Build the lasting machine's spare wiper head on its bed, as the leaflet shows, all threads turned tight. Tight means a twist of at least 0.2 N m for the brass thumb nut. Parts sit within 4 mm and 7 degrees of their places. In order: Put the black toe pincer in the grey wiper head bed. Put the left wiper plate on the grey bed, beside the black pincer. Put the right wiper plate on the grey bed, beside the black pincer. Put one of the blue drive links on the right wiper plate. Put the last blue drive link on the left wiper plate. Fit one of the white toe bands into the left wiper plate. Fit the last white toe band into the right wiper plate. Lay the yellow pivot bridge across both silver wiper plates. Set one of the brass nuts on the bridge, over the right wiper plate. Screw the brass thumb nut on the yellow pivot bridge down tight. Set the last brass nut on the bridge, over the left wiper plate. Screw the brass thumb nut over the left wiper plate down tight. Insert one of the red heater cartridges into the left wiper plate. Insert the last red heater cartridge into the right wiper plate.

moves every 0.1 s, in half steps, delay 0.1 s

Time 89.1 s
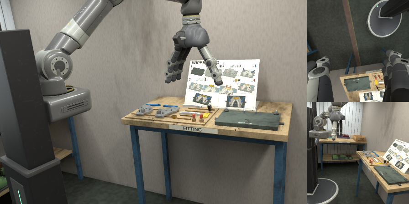C516 R531551489500600500425500566152t500408676i530590678m500590678r470590678e460468557

hold
B500500497
B501500489
B501500478
B502500468
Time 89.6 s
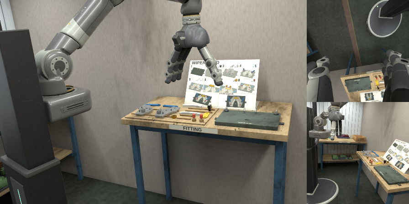C516 R530551485500600500427500568152t500408676i530590678m500590678r470590678e462468555

R499500497 B502500459
R499500497 B502500449
B503500441
R499500497 B504500435
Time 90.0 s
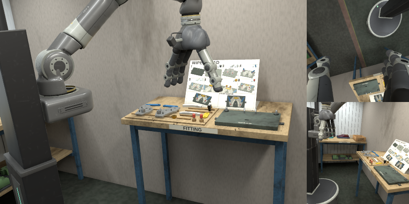C516 R526551464500600500438500578152t500408676i530590678m500590678r470590678e470468544

B504500430
B504500426
B504500423
B504500422
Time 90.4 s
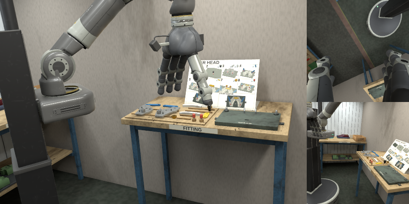C516 R515551436500600500457500590152t500408676i530590678m500590678r470590678e478468527

B504500423
B504500425
B504500427
B504500432
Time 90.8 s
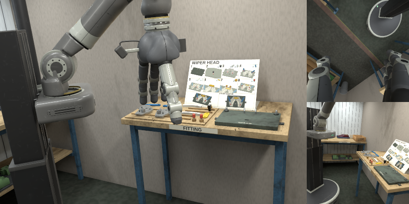C516 R497551411500600500479500598152t500408676i530590678m500590678r470590678e482468507

B503500438
B503500446
B502500455
B502500464
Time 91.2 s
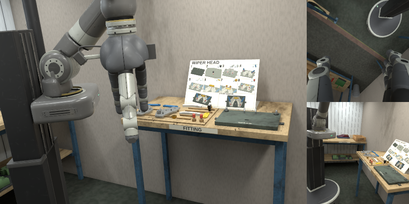C516 R481551395500600500496500600152t500408676i530590678m500590678r470590678e482468493

B502500474
R501500503 B501500484
R503500502 B501500494
B507500500
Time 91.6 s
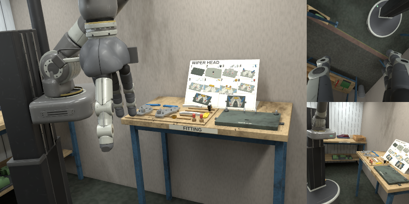C516 R475551391500600500502500600152t500408676i530590678m500590678r470590678e482468488

B518500501
B531500500
B542500499
B550500499
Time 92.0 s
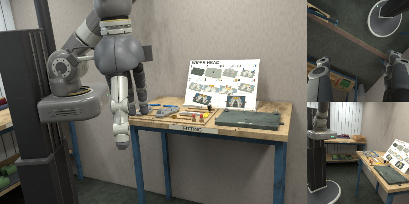C516 R488551391500600500501500600152t500408676i530590678m500590678r470590678e494468488

R502500501 B557500499
B562500500
B564500500
B563500500
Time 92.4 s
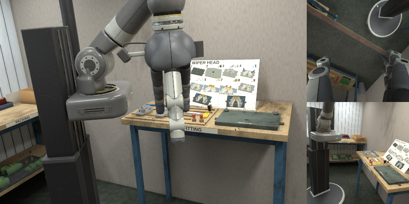C516 R515551390500600500501500600152t500408676i530590678m500590678r470590678e521468488

B559500499
B554500499
B546500500
B537500500
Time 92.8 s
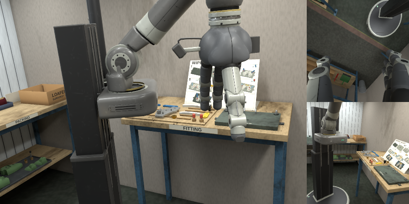C516 R539551390500600500501500600152t500408676i530590678m500590678r470590678e545468488

B526500500
B514500500
B504500503
B500500512
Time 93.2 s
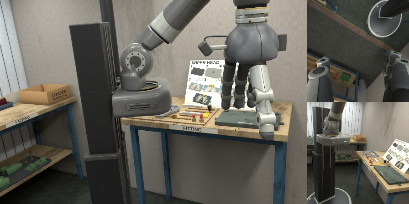C516 R546551390500600500501500600152t500408676i530590678m500590678r470590678e553468488

B500500525
R503500502 B502500537
B503500547
R502500501 B503500556
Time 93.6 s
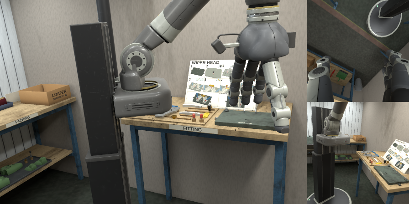C516 R558551399500600500491500600152t500408676i530590678m500590678r470590678e555468496

R501500503 B503500564
B503500570
B504500573
B504500575
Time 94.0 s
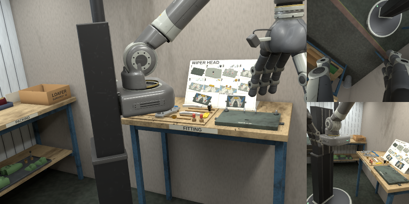C516 R581551420500600500470500596152t500408676i530590678m500590678r470590678e556468515

B504500574
B503500572
R500498500 B503500569
B503500563
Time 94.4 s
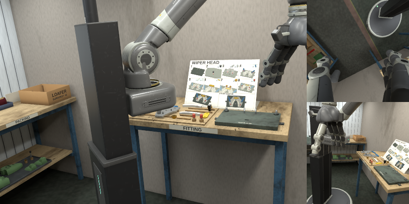C516 R598551448500600500450500587152t500408676i530590678m500590678r470590678e554468535

B503500554
B503500544
R499500497 B502500534
R499500497 B501500522
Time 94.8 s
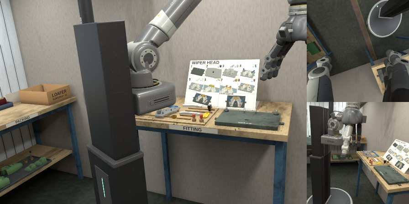C516 R607551467500600500438500579152t500408676i530590678m500590678r470590678e550468547

B500500510
R498500496
hold
hold
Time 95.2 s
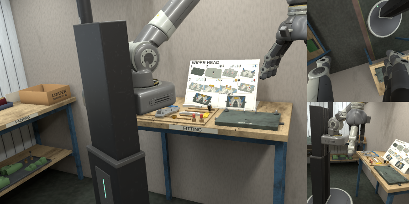C516 R607551469500600500437500577152t500408676i530590678m500590678r470590678e549468548

hold
Ri500502499r500502499
Ri500509496r500509496
Ri500517491r500517491
Ri500523488r500523488
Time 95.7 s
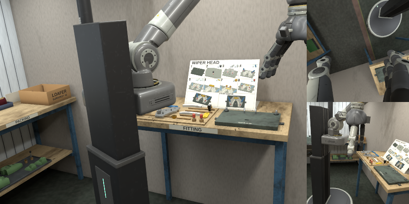C516 R607551469500600500437500577152t500408676i530598675m500590678r470598675e549468548

Ri500520488r500519488
Ri500516489r500516489
Ri500510491r500510491
Rr500511490
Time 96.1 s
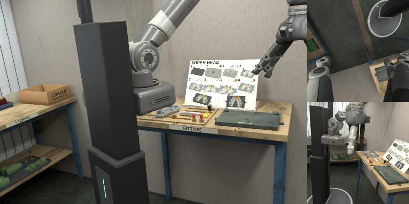C516 R607551469500600500437500577152t500407676i530620661m500590678r470618663e549468548

Rr500508493
R498502503t500507500m500494500r500505495
R496504517t500512500m500488500
R493510533500498500500t500511500m500489500
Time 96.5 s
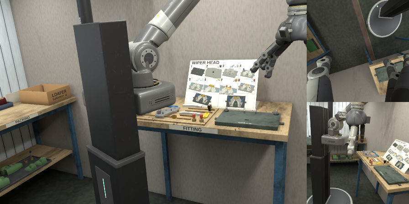C516 R607551470500600500437500578146t500414677i530624657m500583679r470623658e549468549

R487516551500494500500t500509499m500490499
R482522565500486500500t500508499m500490499
R479528581500472500500t500507500m500489500
R475532591502458501500t500507500m500488500
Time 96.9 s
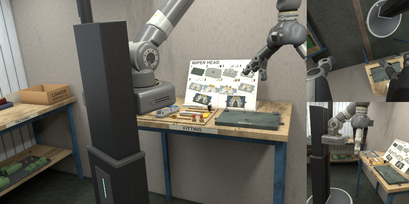C516 R603556484500600500428500569122t500424676i530625657m500570678r470624657e541466559

R476532594501446503500t500507500m500488500
R477530588501440503500t500507500m500488500
R478530586501438503500t500508500m500488500
R478528583502438501500t500508499m500488500e444470507
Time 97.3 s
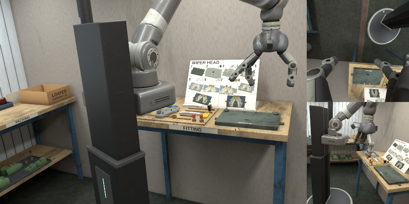C516 R598563504499600500405499531100t500432676i530625657m500555678r470624657e528461565

R478528583502438501500t500509500m500488500e445472500
R478528583502438501500t500509500m500488500e451476502
R478530586499438502500t500510500m500488500e456480503
R478530586499440502500t500510500m500488500e460482500
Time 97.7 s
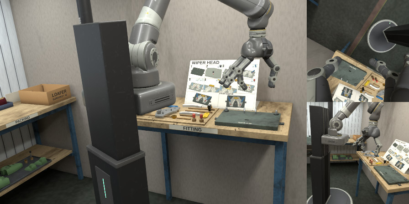C516 R593570523498600499401498483076t500442676i530625657m500541678r470624657e517455566

R479528584502440501500t500510500m500488500e466486497
R479528581502438501500t500511500m500488500e471488498
R479528581499438502500t500511500m500495500e472492499
R477528585499438502500t500512500m500495500e477494499
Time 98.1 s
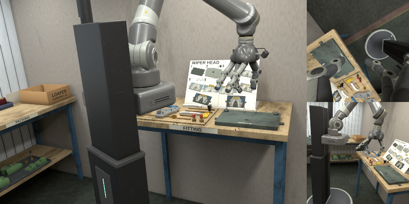C516 R588576541498600498421497439051t500454676i530625657m500528678r470624657e510453566

R477528585500440500500t500512500m500498500
R478528583500440500500t500512500
R479528584502438501500
R479528584502438501500t500506498i500498502m500489497r500498502
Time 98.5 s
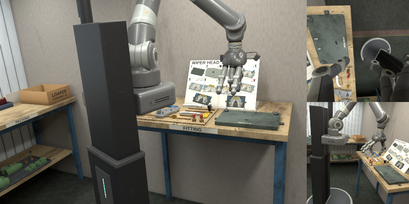C516 R583583560499600497458496409036t500466676i530625657m500526678r470624657e506453567

R478530583500440500500t500502500i500500501m500499500r500501500
R478530583500440500500t500505499m500495499r500500501
R478528583500438500500t500513497i500494505m500487495r500494505
R478528583500438500500t500501500i500500499m500503501r500499500
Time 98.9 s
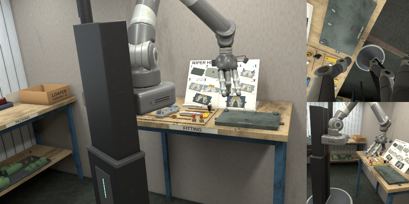C516 R578589579500600495504495400022t500472675i530622660m500518676r470623659e505455570

R478528583500438500500t500500501i500504496m500508502r500503497
R478528583500440500500i500503497r500505496
R478528583500440500500i500503497m500505501r500505496
R478530583500438500500i500503497r500505496
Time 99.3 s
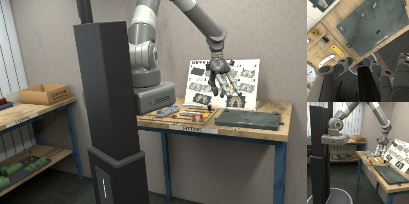C516 R573596597502600495550494414029t500472676i530618663m500525678r470622660e505458575

R478530586501438498500i500507494r500503497
R479532589501442498500
R482536591503450499500i500507493
R487542587503462499500i500503497
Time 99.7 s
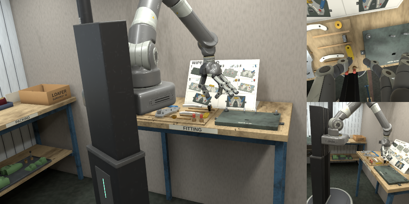C516 R568603617505600496583494444029t500472676i530623659m500525678r470625657e506464582

R497542572500476500500i500502498
R506538554500488500500
R511530535i500505496
R510518518i500504496
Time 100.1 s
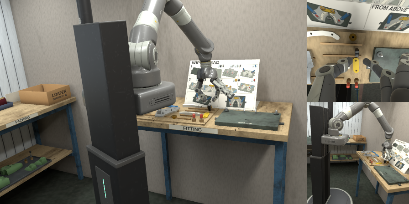C516 R569612630505600496589494455029t500472676i530623659m500525678r470625657e508474590

R504506505i500502498
hold
R501500498
hold
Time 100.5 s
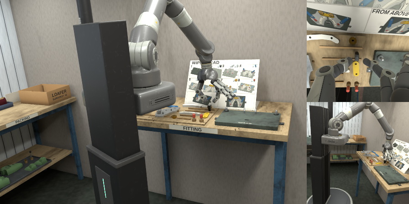C516 R569613631505600497589494454029t500472676i530625657m500525678r470625657e509475591

R500504500
R498512499
R501522498
R501530498500502500500
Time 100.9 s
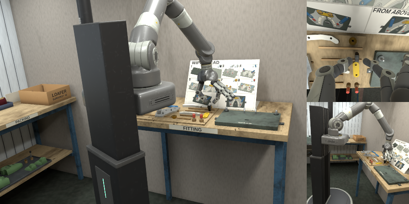C516 R569615631505600497589494454029t500472676i530625657m500525678r470625657e510476592

R501530498
R500522500
R500514500
hold
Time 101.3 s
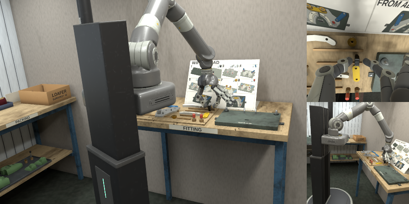C516 R569621631505600497588494453029t500472676i530625657m500525678r470625657e511479593

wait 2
Rt500503500m500498500
Rt500505500m500495500
Rt500505500
Rt500505500m500495500
